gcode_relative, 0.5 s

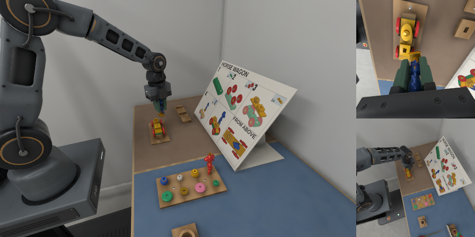R 455 179 130, 0 0 -100, 95 30 0, 18. Base. Camera 377 -439 441, 20 83 -52, 96 -28 -7

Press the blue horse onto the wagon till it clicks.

G91 G1 X-24.6 Y-10.2 Z-10.8 A0.1 B0.0 C-17.9 S0.1
